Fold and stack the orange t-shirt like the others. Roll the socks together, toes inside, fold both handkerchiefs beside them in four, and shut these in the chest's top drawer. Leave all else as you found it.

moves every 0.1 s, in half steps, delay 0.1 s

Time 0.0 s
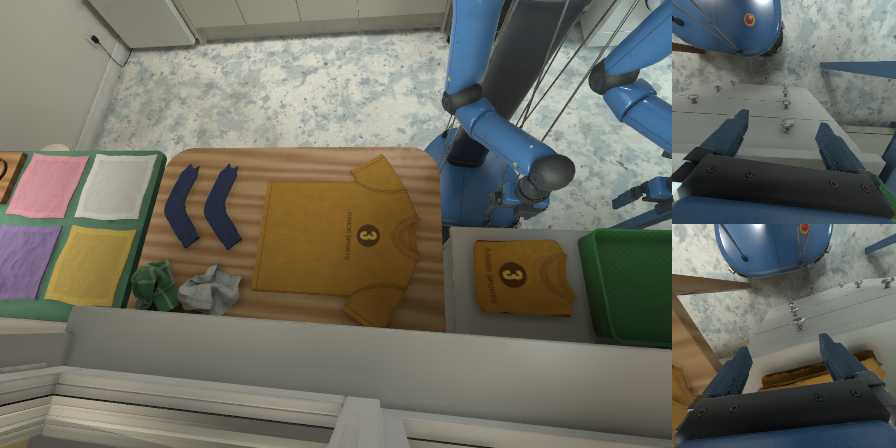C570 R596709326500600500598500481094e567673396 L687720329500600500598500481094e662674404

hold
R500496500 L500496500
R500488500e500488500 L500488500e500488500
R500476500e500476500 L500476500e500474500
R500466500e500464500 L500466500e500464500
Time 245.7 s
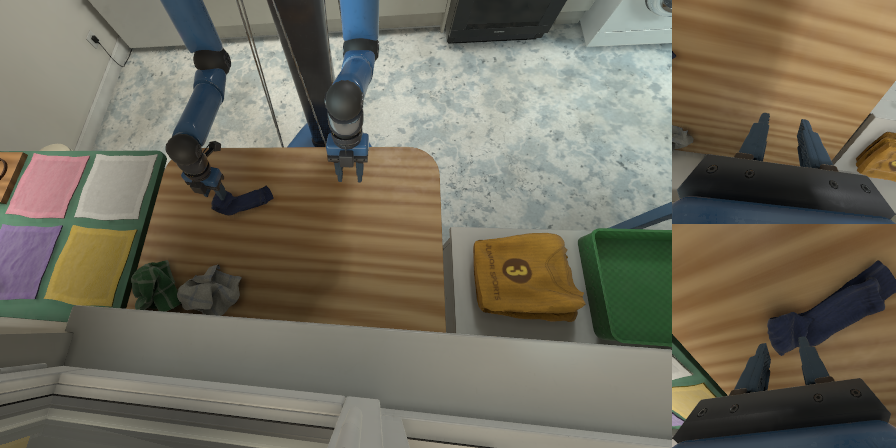C570 R382706350487599493597511480041e394657433 L491680344497597476600500491041e501658429

R489496501496500484500
R495498503498500492500
R498500501498500496500
hold
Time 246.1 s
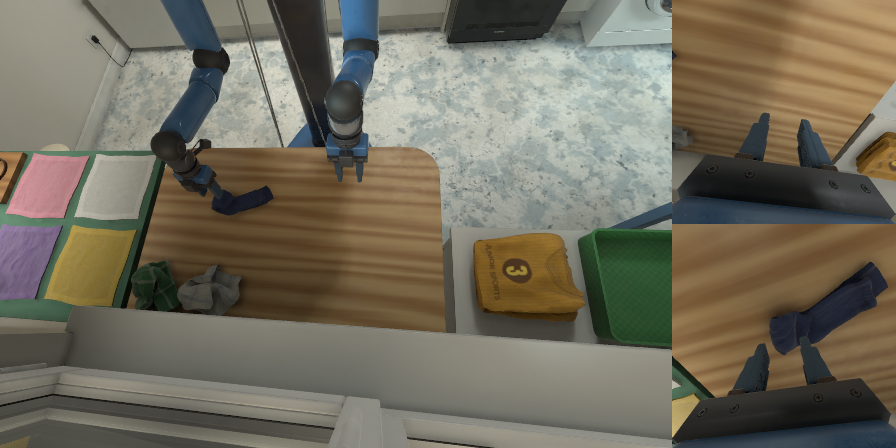C570 R380705350498599490598500480044e393658434 L491680344497597476600500491041e501658429

hold
R503500501501500502500
R505502502502500504497
R509504500504500507500
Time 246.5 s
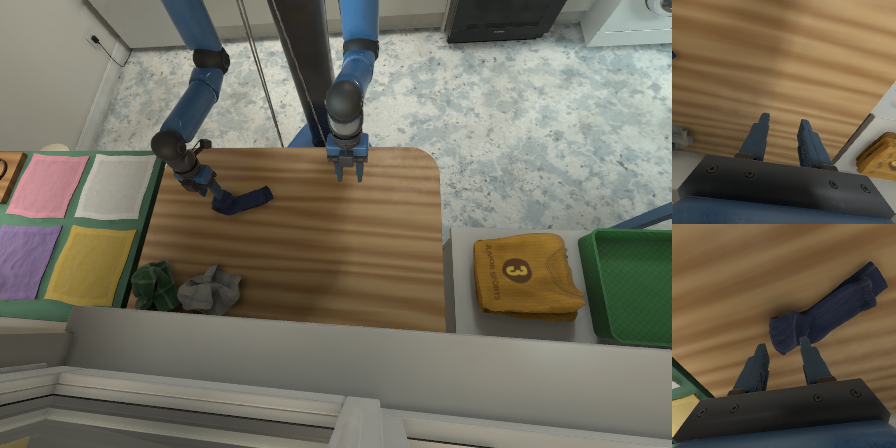C570 R380705350497599490598501480044e393658435 L491680344497597476600500491041e501658429

R515506499505500511500
R519508497506502512500
R521508496507502514496
R523510497508502516500
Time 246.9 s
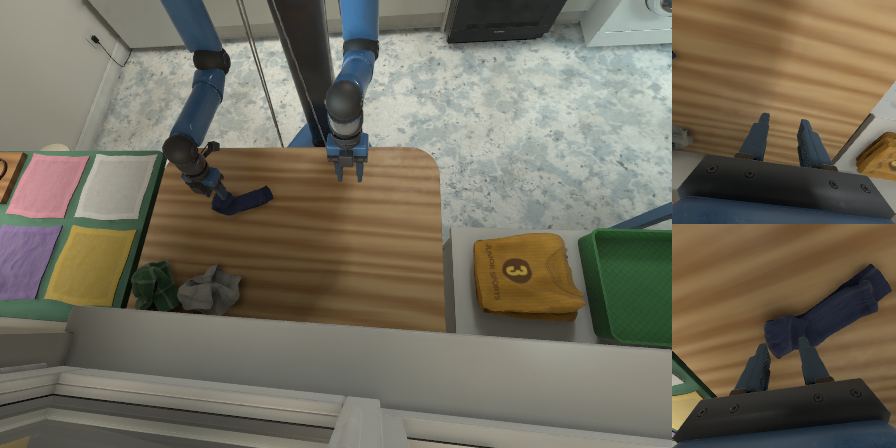C570 R384707350489599494597510479037e394657433 L491680344497597476600500491041e501658429

R524510499508502516497
R522508500508502516500
R521508498507502514500
R523510497507502514500
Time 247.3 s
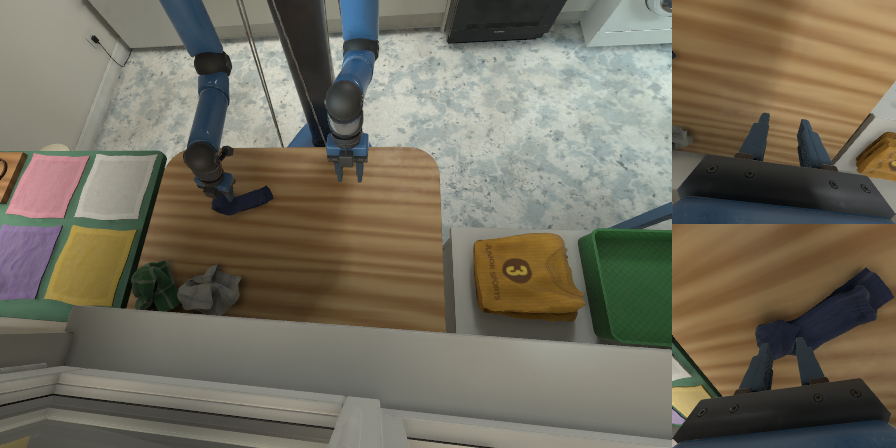C570 R389709349477597501595523479034e396657429 L491680344497597476600500491041e501658429

R523508497508502516496
R520506499507500514500
R517504498505500511500
R511504499504502507500
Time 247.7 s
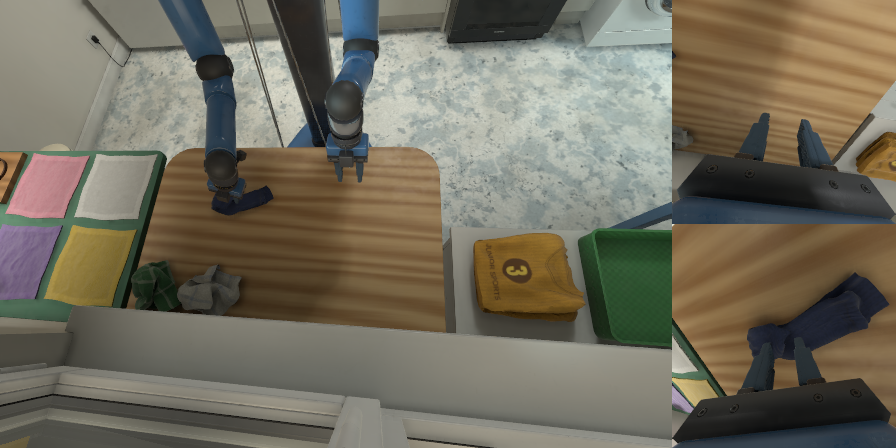C570 R393711349466594506592535480030e398656424 L491680344497597476600500491041e501658429

R506502499502500504500
R503502501501500502500
hold
hold
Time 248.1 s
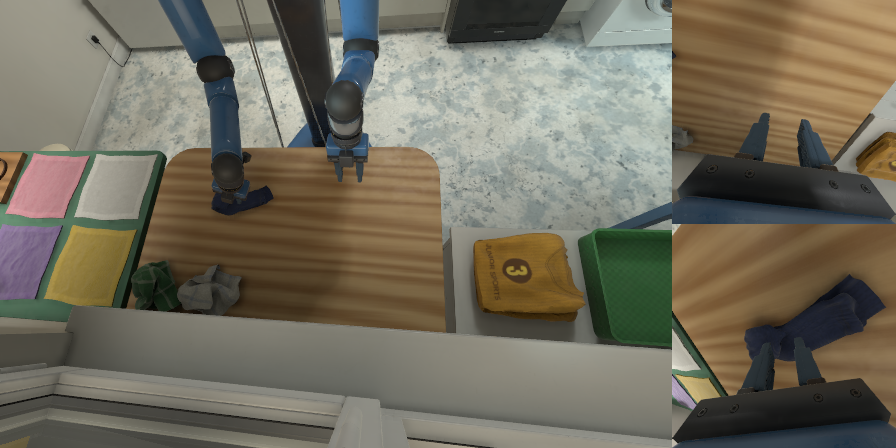C570 R395712349463593508590538480030e399655422 L491680344497597476600500491041e501658429

R500498500
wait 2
R498500501501500502500
R498502501501502506500
R496502500503504510500
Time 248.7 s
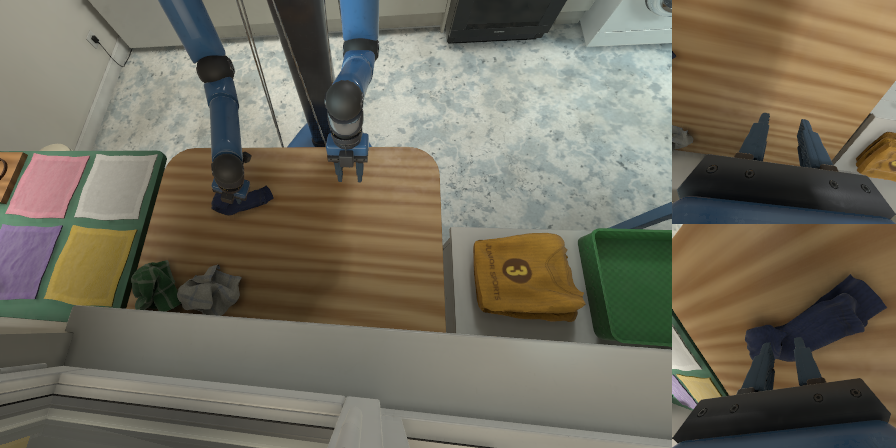C570 R394712349462592509590539480030e399655422 L491680344497597476600500491041e501658429

R496504500503504514503
R494504501504506521500
R492504502506506524504
R492506502505506518500
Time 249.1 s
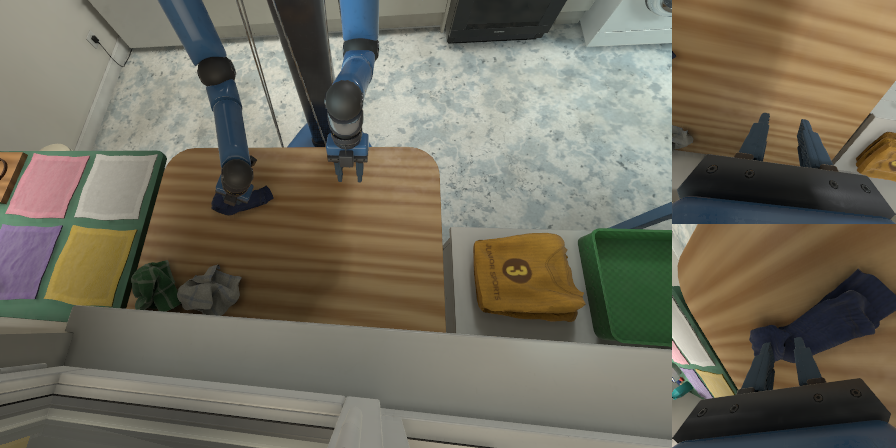C570 R393713349451586513583550477030e401654419 L491680344497597476600500491041e501658429

R492508502504504512500
R493512504
R493514504
R495512503
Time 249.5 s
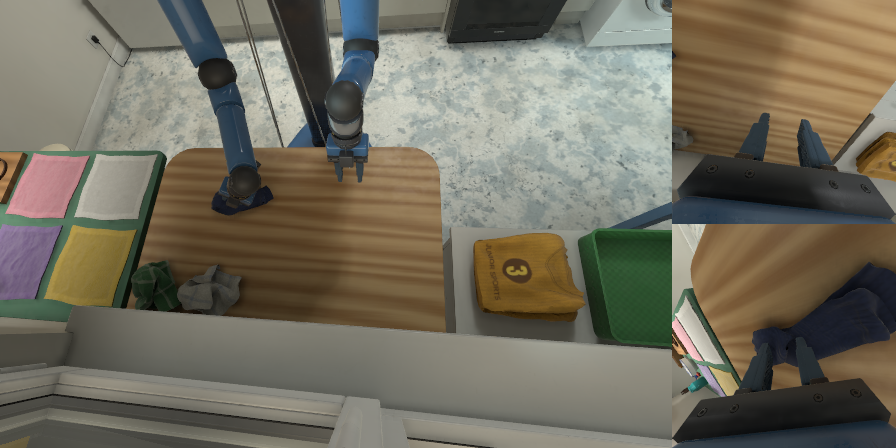C570 R392715349445582516579557477034e403653416 L491680344497597476600500491041e501658429

R496508500
R496506500
hold
hold
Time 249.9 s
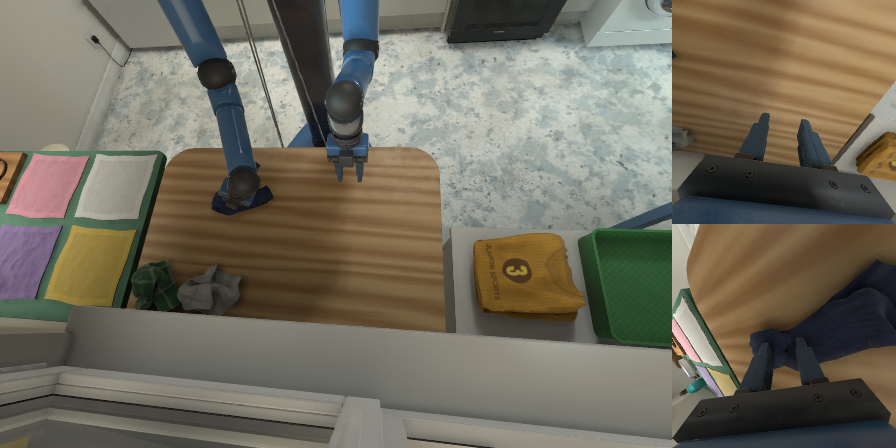C570 R391717349445582516579557477034e402653416 L491680344497597476600500491041e501658429

R501500502
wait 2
R498502501500500500495
R496502500500500500490
R494502501
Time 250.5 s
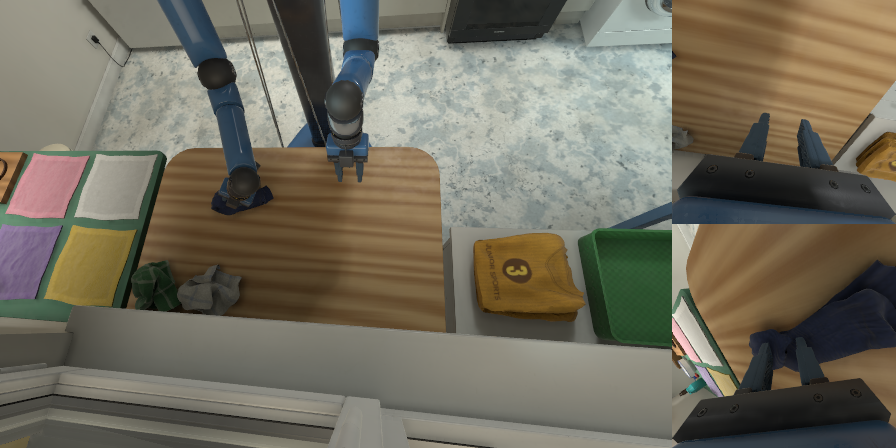C570 R391717350445582516579557477034e402653416 L491680344497597476600500491041e501658429

R495504503500500500486
R495504503
R496502502500500500495
R496502500
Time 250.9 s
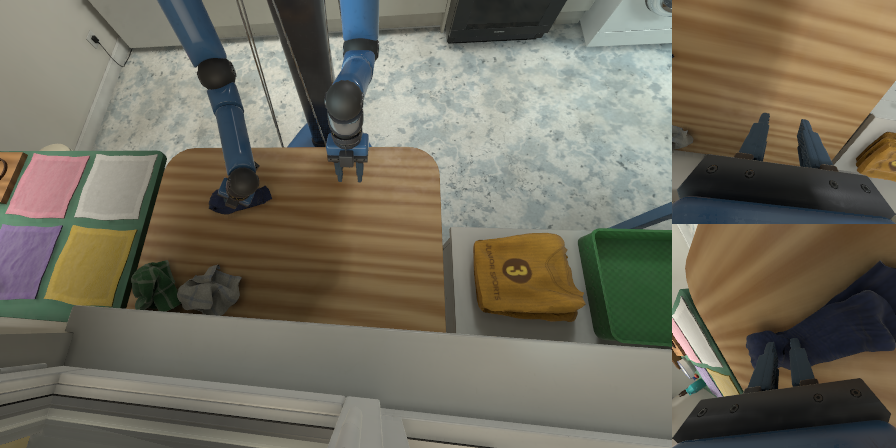C570 R389718350445582516579557477020e402653416 L491680344497597476600500491041e501658429

R496502500500500500495
R496502502
R496504502500500500495
R496504502500500500495
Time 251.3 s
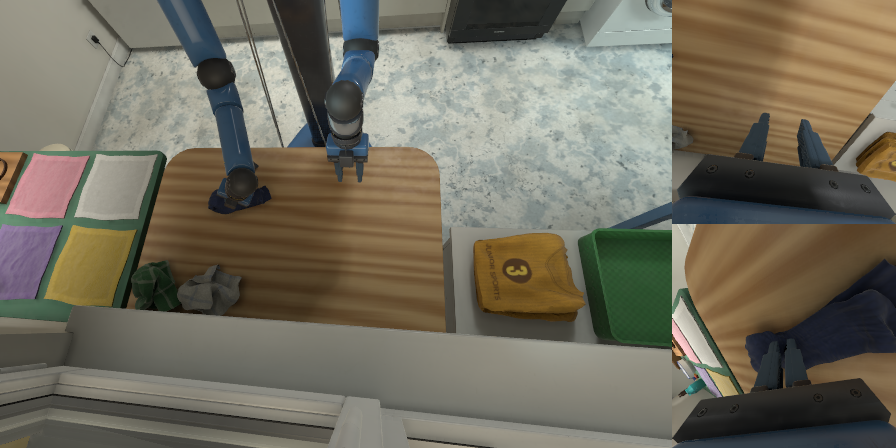C570 R389718350445582516579557477010e402654417 L491680344497597476600500491041e501658429

R496502502
hold
hold
hold
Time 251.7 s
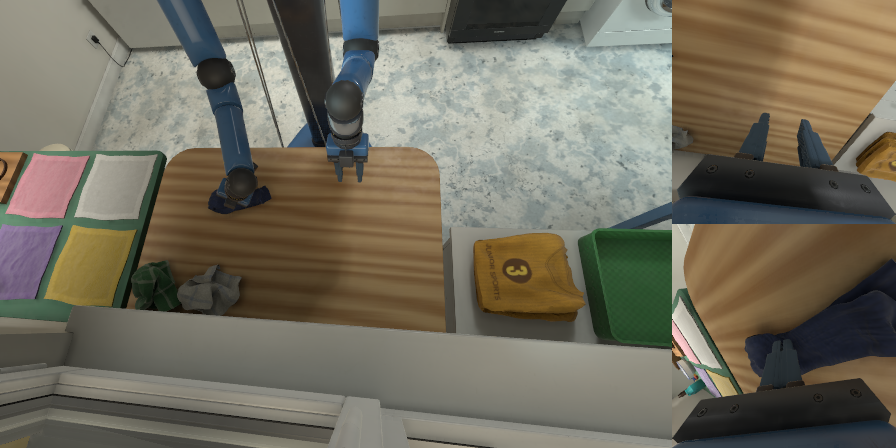C570 R388719350445582516579557477002e401654417 L491680344497597476600500491041e501658429

R498498501
R497496499499500498500
R496494500498500496500
R496492502496500493500
R495490503497500490500
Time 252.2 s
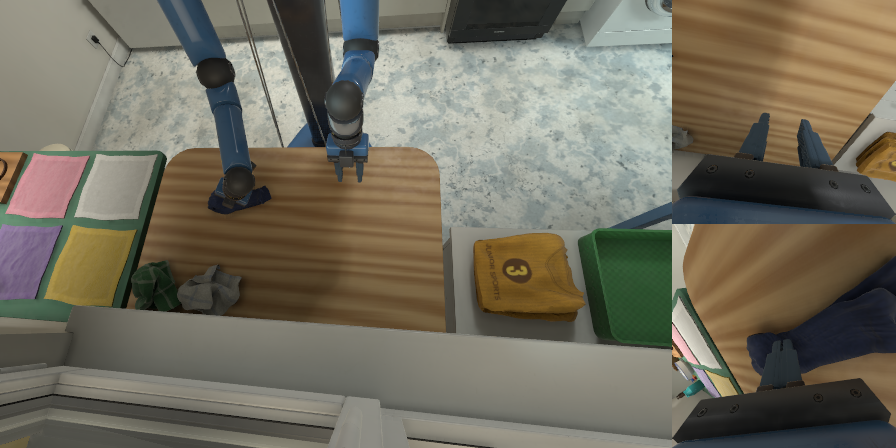C570 R387718350447583515580555476002e401654418 L491680344497597476600500491041e501658429

R493488504496500488500
R493486504496500488500
R494486501496500488500
R494486501498500487500
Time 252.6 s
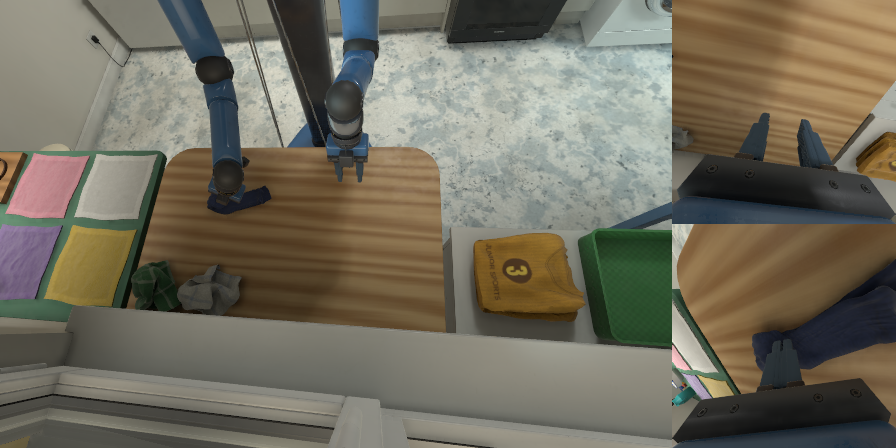C570 R386715351455588513585547475002e399655421 L491680344497597476600500491041e501658429

R494486501498500487500
R494488501497500490500
R496492502498500492500
R496494502
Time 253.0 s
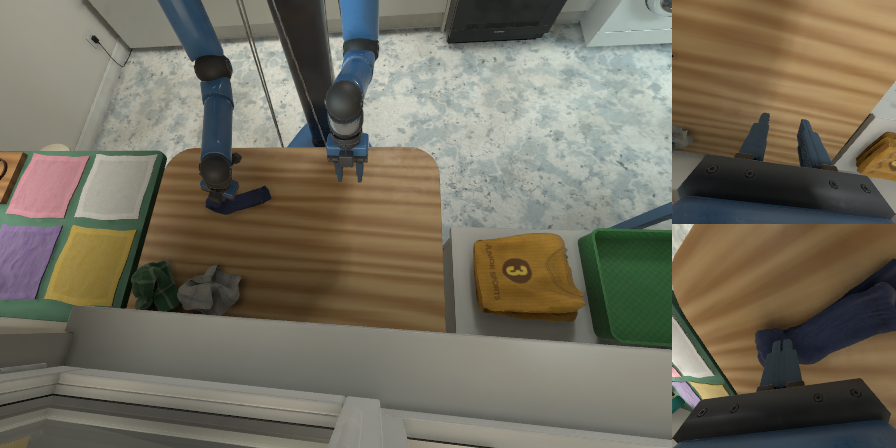C570 R385713351462592511588539474002e397656424 L491680344497597476600500491041e501658429

R498496501499502498500
hold
hold
hold
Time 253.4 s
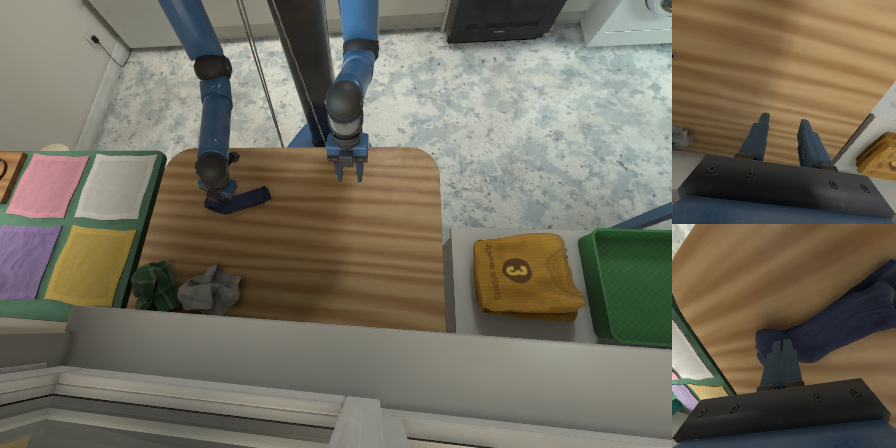C570 R384712351464593511589538473002e397656424 L491680344497597476600500491041e501658429

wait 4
R500498500499498498505
R500498500499498494515
R499498498497500490500
R500498496496500488532
